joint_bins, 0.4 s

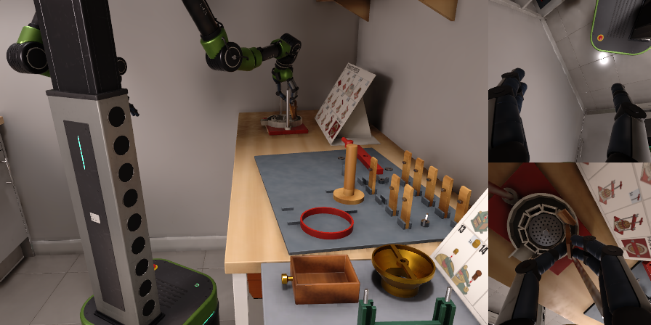R joints 18 24 75 27 -98 76, 618 -368 1014, 13 -25 -96, -5 -97 24, 3, tips 0 -11 145, 12 10 146, -12 10 146. L joints -1 -43 129 0 -108 0, 191 220 960, 30 0 -95, -95 0 -30, 126, tips 0 75 145, 12 -74 147, -12 -74 147. Torso joints 816. Base. Camera -854 -1028 1339, 79 49 -36, 51 -86 -4

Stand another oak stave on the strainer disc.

128 131 123 127 127 128 0 128 128 128 128 128 128 128 128 128 128 128 128 128 128 128 255 128 128 128 128 128 128 128 128 128 128 128 128 128
